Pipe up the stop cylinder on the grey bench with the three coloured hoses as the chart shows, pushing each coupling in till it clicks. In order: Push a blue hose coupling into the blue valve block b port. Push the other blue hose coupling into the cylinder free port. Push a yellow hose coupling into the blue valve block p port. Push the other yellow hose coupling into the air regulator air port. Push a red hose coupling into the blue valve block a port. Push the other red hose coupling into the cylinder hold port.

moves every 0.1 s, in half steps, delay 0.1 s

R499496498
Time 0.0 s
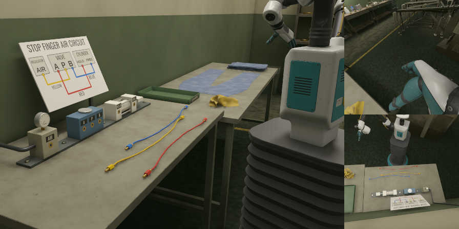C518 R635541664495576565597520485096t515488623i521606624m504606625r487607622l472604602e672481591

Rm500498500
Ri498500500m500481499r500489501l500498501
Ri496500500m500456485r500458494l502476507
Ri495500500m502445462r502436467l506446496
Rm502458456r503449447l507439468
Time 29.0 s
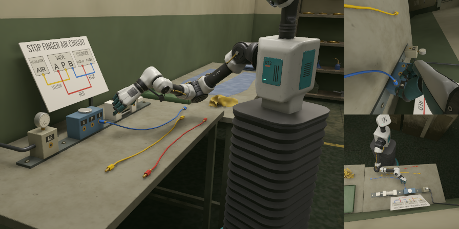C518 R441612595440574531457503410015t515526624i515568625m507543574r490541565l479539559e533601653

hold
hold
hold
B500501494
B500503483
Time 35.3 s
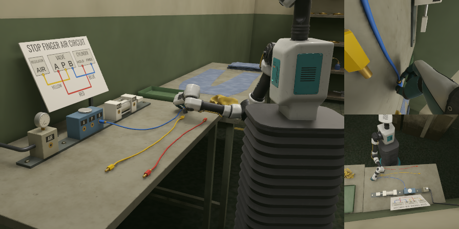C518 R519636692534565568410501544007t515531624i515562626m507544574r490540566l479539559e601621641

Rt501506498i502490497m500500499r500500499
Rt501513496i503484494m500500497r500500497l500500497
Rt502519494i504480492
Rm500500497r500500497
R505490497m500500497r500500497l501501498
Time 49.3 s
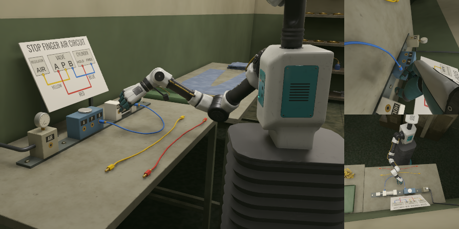C518 R447613610446573542442504419015t515526624i515568626m506544574r490540566l478539560e555603591

R562508531503542500500
R562506531503542500500
R561506532504540502500
R562506531504540502500
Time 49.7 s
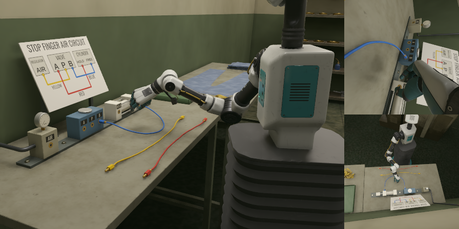C518 R461615618460572557421504439015t515526624i515568626m506544574r490540566l478539560e569607595

R562506531503540500500
R561506532503542500500
R562508534504542499500
R562508534506542501500
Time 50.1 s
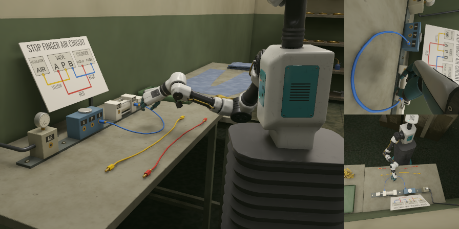C518 R474617625477570567407504464015t515526624i515568626m506544574r490540566l478539560e579607598

R562506534506540501500
R562506534503542500500
R562506534503542500500
R559508533503542500500
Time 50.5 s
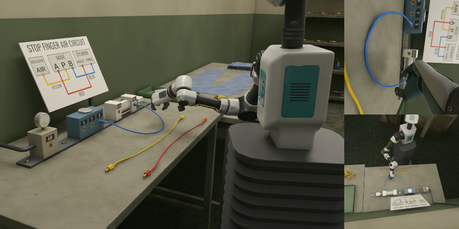C518 R487619633497569572400504492015t515526624i515568626m506544574r490540566l478539560e587605600

R560508535504540499500
R560508535504540499500
R562506537504542499500
R559506536503540500500
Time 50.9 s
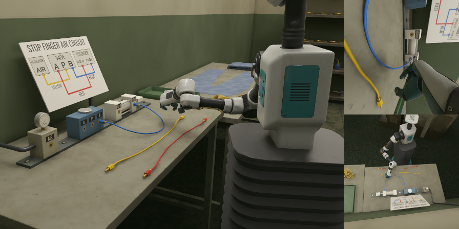C518 R500621640518567572402504521015t515526624i515568626m506544574r490540566l478539560e592603602

R555506534503538500500
R543504525503530500500
R531500515503522500500
R516498508
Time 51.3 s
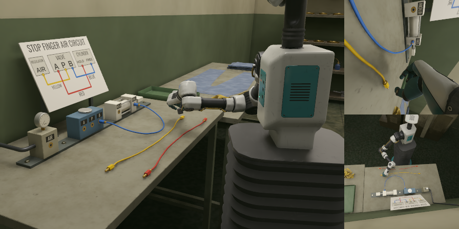C518 R511623647534566567410502543015t515526624i515568626m506544574r490540566l478539560e595600605

R507498502502504499500
hold
R500498497
hold
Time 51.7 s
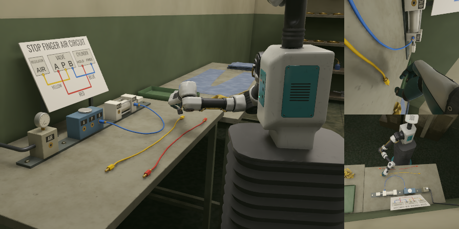C518 R513623648536566566411502546015t515526624i515568626m506544574r490540566l478539560e596599606

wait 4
R498498497
hold
hold
R499496498
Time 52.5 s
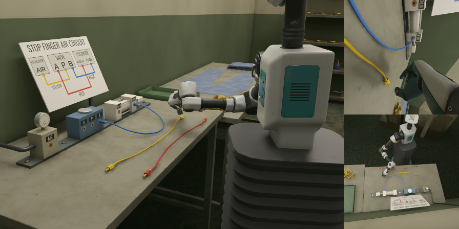C518 R512623647536566566411502546015t515526624i515568626m506544574r490540566l478539560e595600605

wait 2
R505518506
R509538513500498500500
R511552515500496500500
R508550511500496500500t500504500i501493499
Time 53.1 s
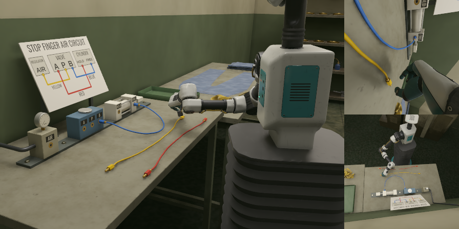C518 R513627649536566566411503546015t515526624i515568626m506544574r490540566l478539560e597600605

R505542506
R500530500t499504500i500494500
R499514498t499504500i500496500
R500506497t499499500i500496500
